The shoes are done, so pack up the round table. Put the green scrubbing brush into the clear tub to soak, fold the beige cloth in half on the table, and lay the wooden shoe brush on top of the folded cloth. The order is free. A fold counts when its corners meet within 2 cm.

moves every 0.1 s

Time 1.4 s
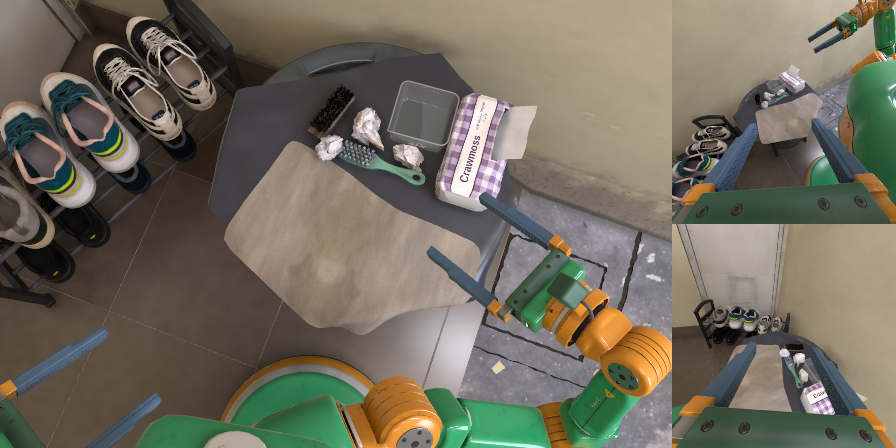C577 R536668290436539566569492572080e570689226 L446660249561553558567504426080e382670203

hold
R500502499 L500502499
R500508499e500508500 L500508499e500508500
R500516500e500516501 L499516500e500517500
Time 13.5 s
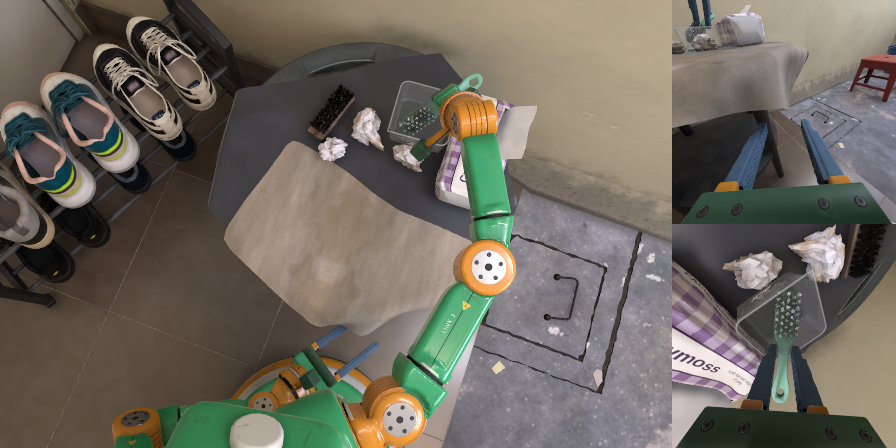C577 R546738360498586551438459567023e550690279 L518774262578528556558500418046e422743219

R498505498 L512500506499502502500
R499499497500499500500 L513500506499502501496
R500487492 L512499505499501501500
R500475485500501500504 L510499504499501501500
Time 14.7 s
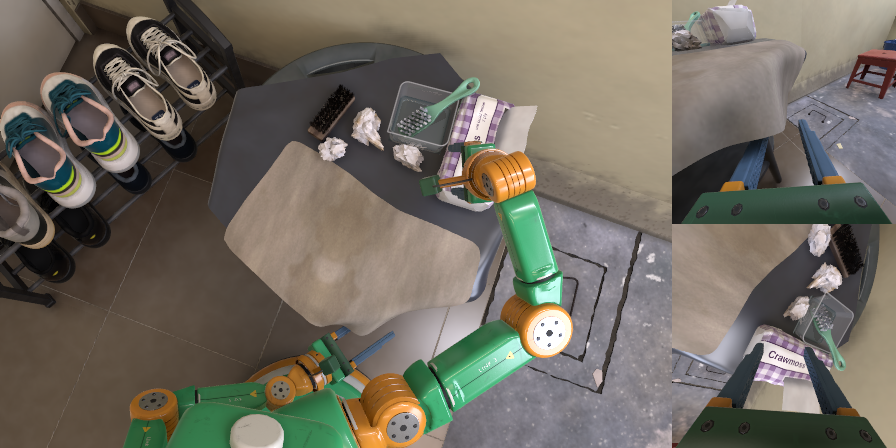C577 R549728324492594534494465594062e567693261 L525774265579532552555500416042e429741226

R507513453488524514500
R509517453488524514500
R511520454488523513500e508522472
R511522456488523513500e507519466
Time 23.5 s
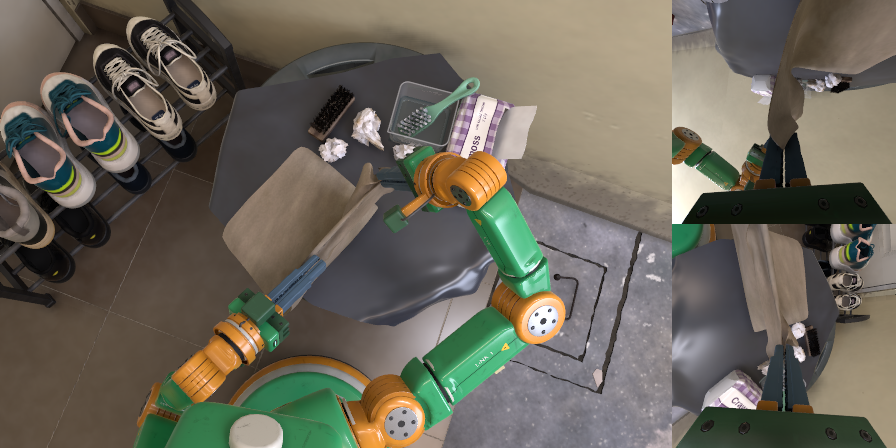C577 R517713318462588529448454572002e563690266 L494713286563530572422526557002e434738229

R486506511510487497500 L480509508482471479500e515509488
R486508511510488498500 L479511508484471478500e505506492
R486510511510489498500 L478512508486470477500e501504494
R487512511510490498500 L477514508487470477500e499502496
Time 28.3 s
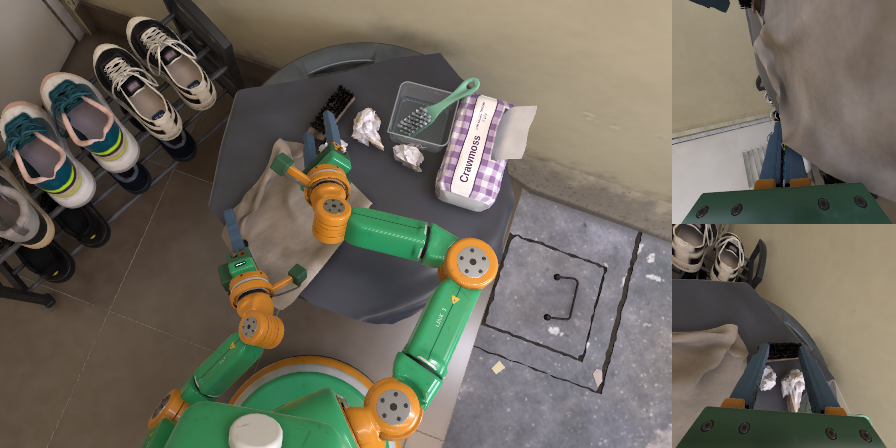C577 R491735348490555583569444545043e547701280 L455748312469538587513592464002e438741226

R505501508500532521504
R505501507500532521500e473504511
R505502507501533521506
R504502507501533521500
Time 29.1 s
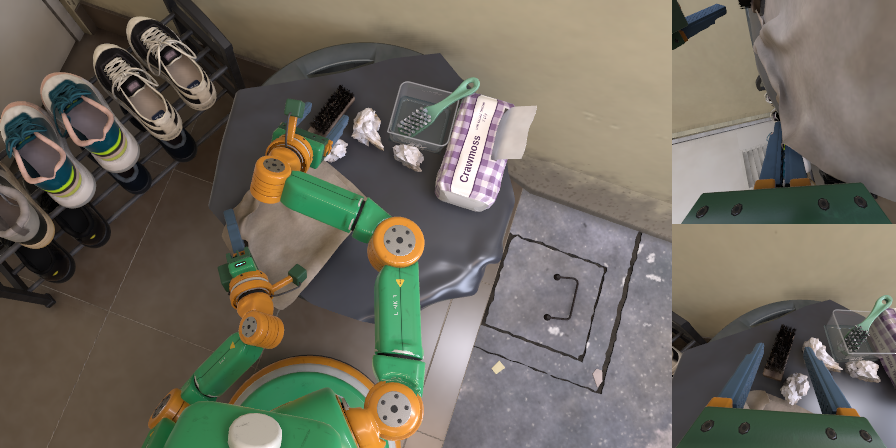C577 R495737355531564571592497461058e522700288 L455748312469538587513592464002e438741226

R501499501501507506500
hold
R500500499500500500500
hold
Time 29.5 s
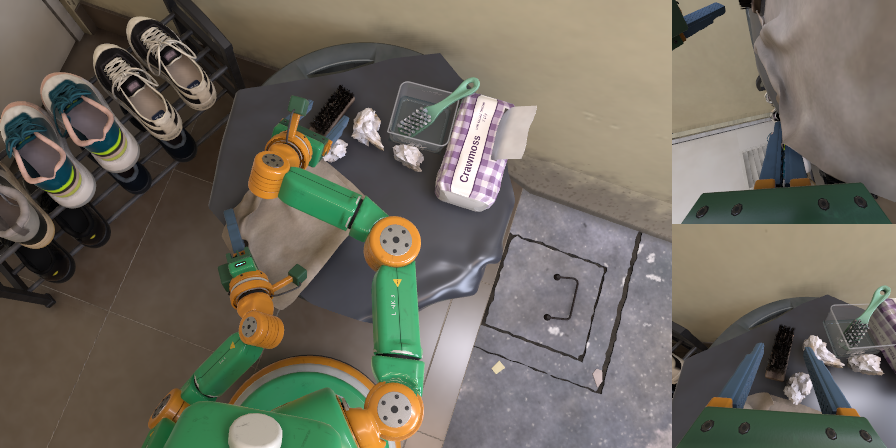C577 R495737355532564570591500458058e521700288 L455748312469538587513592464002e438741226

hold
R500499500 L497500495
L494500491
L493500490
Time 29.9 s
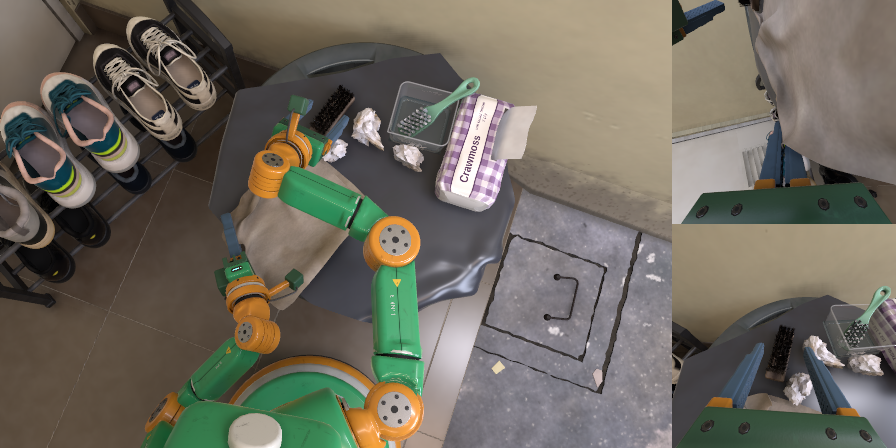C577 R495737355532564570591500459058e520700288 L453748310470538587513592464002e437742225

L494500491
L496500494
L498500497
L499500498
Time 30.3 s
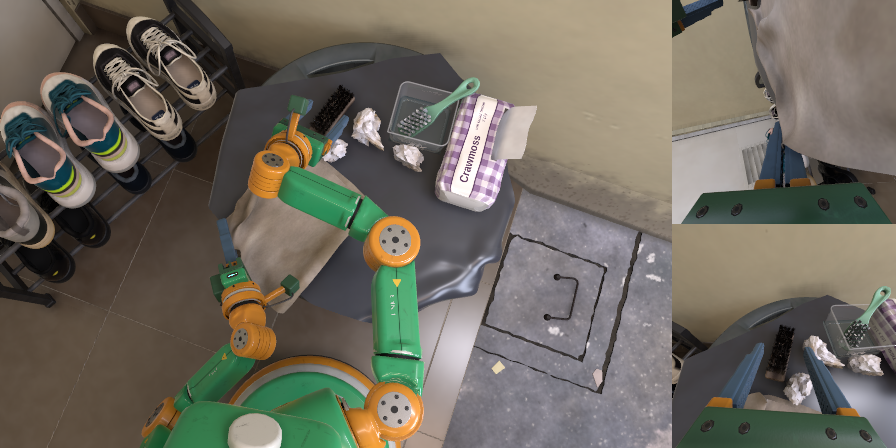C577 R495737355532564570591500459058e520700288 L452748308469538587513592464002e435743223

hold
hold
hold
R501507504500502500496 L497499503
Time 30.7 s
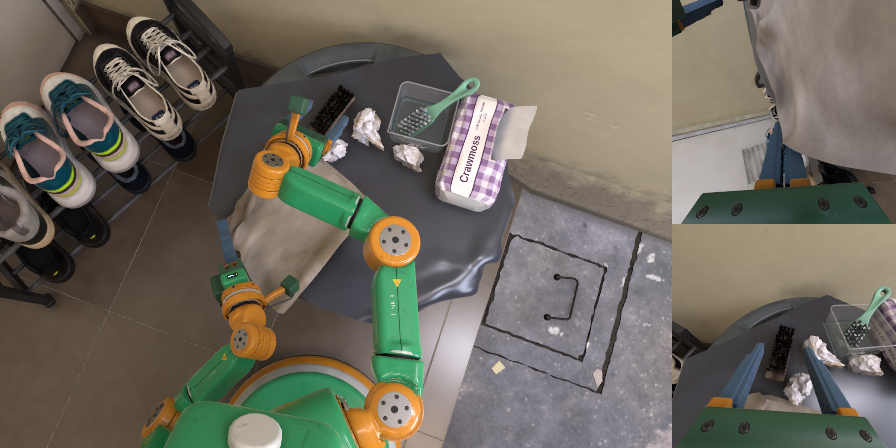C577 R495738356532564570591500458058e520700288 L451748308469538587513592464002e435743223

R503514509500505500494 L495499506
R503517511500505500500 L495499506
R503517509501503500500 L496499505501500500511
R502515506501501500500 L497498503
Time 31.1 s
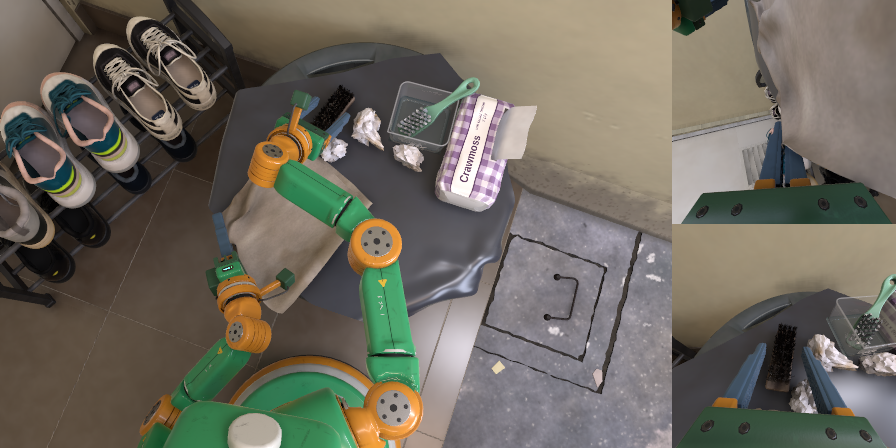C577 R496745360537564567588500452052e515703287 L449748311469538587512593464002e435743224

R501512504 L498498501
R502511503e496502500 L499498500500500500500
R502510503500500500468e495500499 L498498498
L492497494
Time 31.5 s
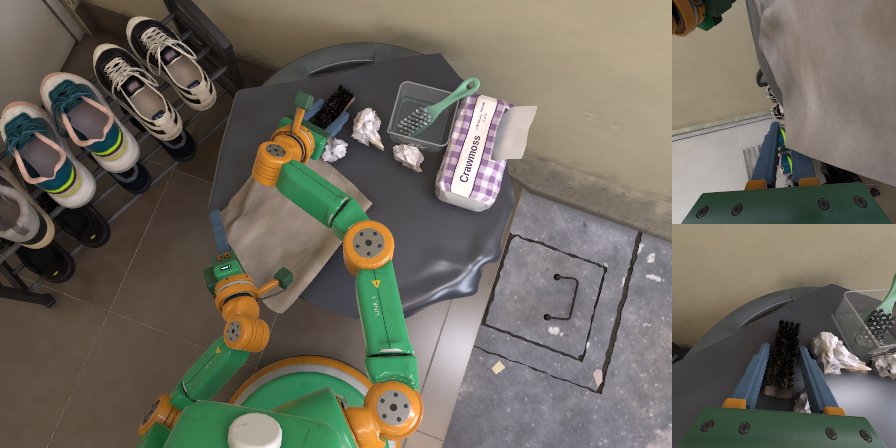C577 R497750362537564567588499452035e513704287 L448747311469538587512592464013e434742224

R500501499500500500460 L483497490e484502494
R500500499 L476492488500501500500
L472486486499502500504
L468481484498503500500
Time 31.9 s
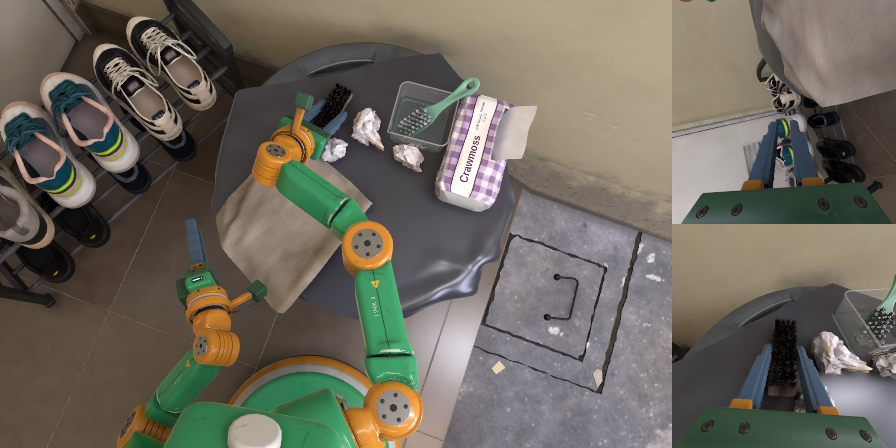C577 R497750362537564567588500452034e512704287 L438743305472539588512592463017e426743220

R500501499 L466477483499503500503e469495491
L464475482499503500500e467491491
L467477483498503500500e471490492
L480485490e483493495
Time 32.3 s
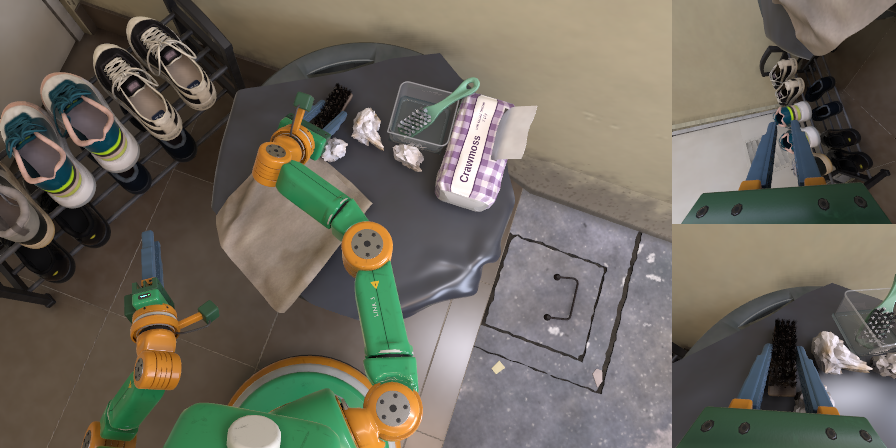C577 R497750362537564567588500452034e512704287 L424733298477541588510591460020e412740216

L493494497e494497500
L498499500e500500501
hold
hold
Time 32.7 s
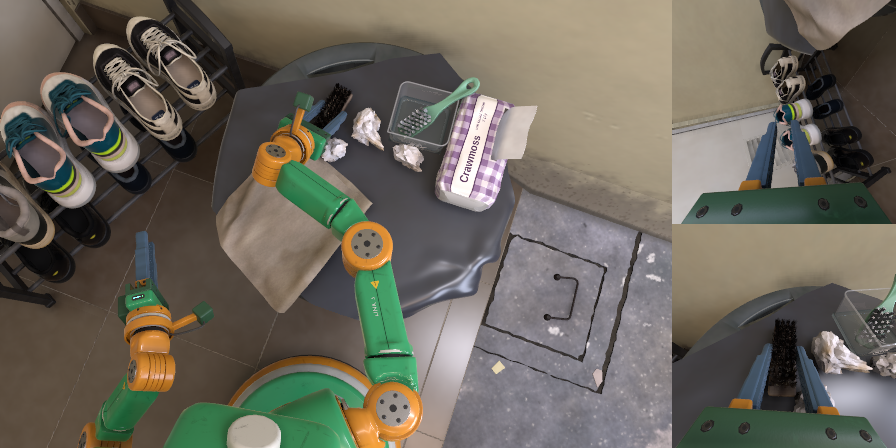C577 R497750362537564567588500452034e512704287 L423733298477541588510591460020e411739215

R500483498 L508510501504512500508
R498466495 L517520502507524500515
R496461486500498500500 L520522500508529499500
R495467477500496500500 L520521499508529499508e470482467
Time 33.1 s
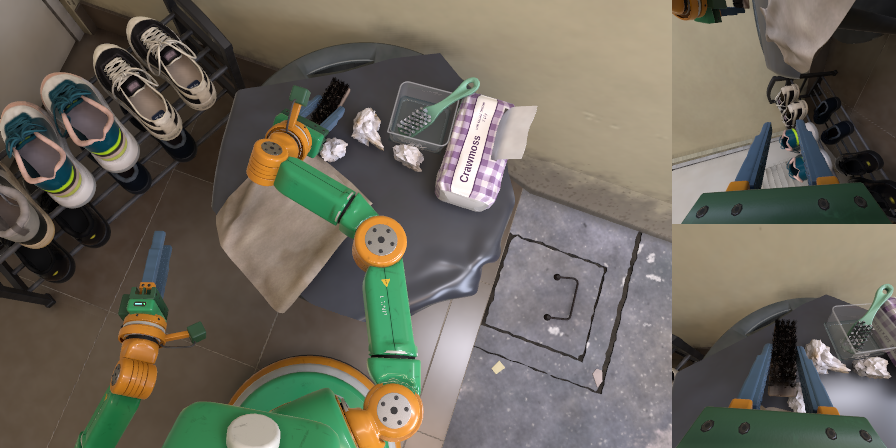C577 R496737358535564568589500455034e516699288 L430741299507533594498594467042e403739202

R493481466500495500500 L520522499508530498500
R491494458500493499500e520492500 L519520498508529497507
R490500457500493499500e516490499 L515516498507525496500
R491502459499493500500e509490499 L510513499506521497500
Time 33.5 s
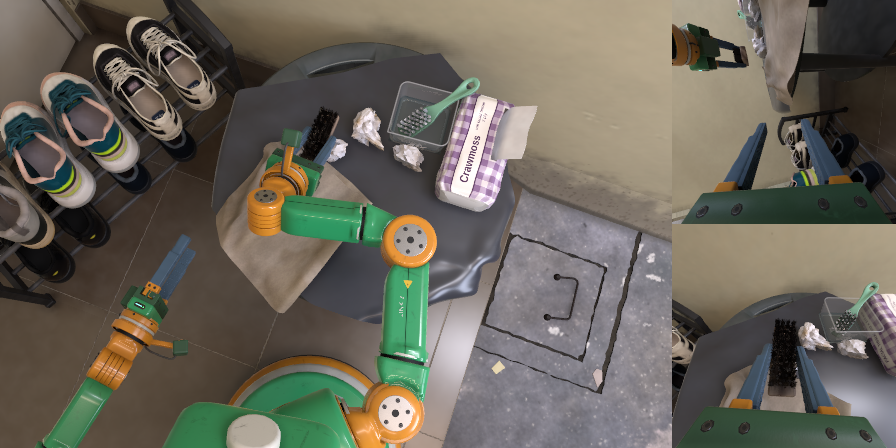C577 R492735340526563573594501465034e526695288 L439749298546521586491598481050e392727200

R490502459499493500500e505488499 L503510499505516498500
R489502456499492500500e501484499 L500506498502509499500
R489502453499492499500e494480499 Le499496505
R489502453499492499500e489478499
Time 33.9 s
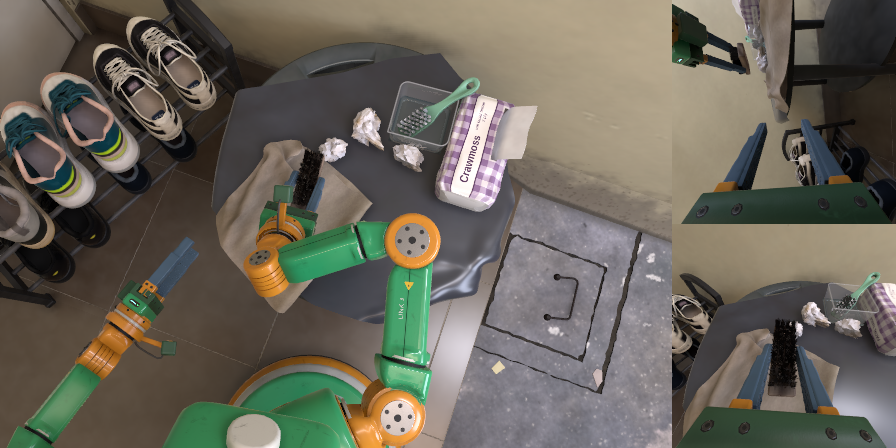C577 R487735321517563576598501478034e527688287 L439751298556518581490598485050e388718207

R492502464498494500500e488483498 L500500499500500501500
R496501482e491488498
R499501493499500500500e495493499
hold
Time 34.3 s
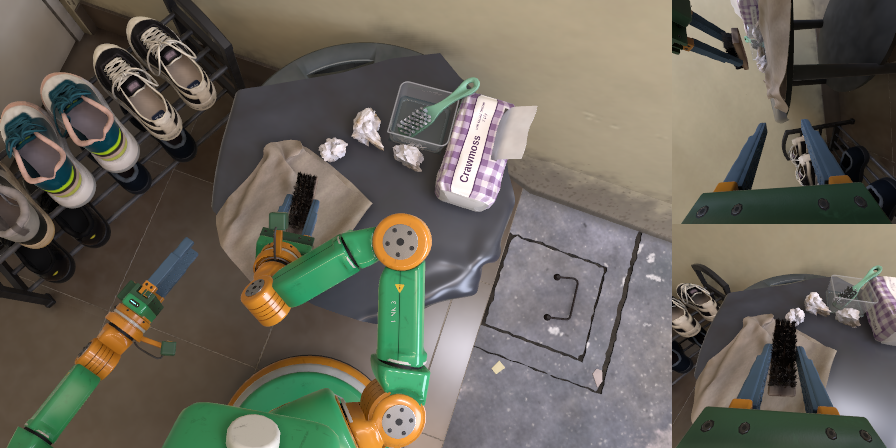C577 R486736313514564575598500481034e523683287 L439752298556518581489598485050e388718206

hold
hold
hold
hold
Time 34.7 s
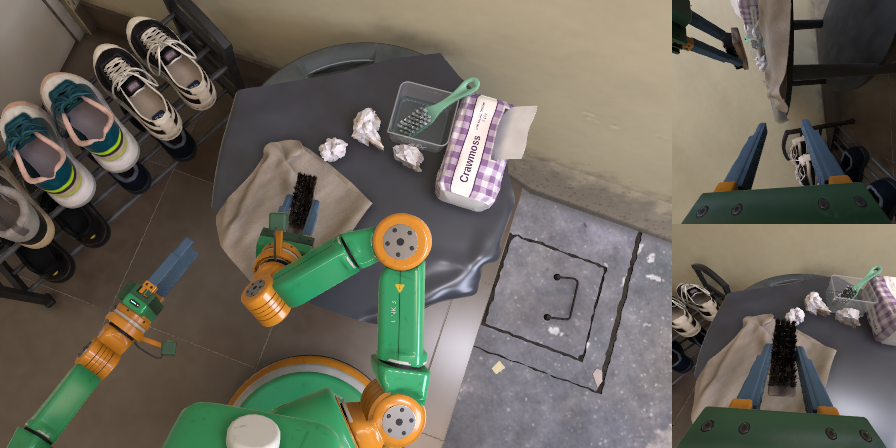C577 R486736313514564575598500481034e523683287 L439752298556518581489598485050e388718206

R500500500
hold
hold
R498511498e494502501
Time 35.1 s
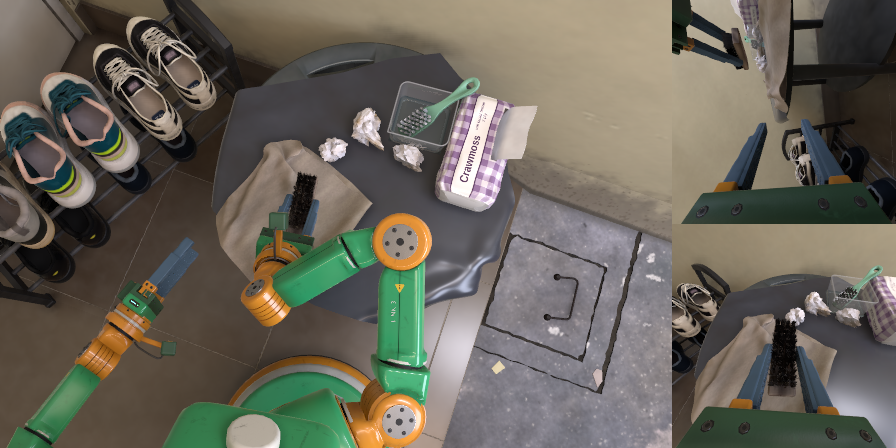C577 R486737313514564575598500481034e523683287 L439751298556518581489598485050e388718206

R496522497e487503501
R495526496500499500500
R496524496
R498518497
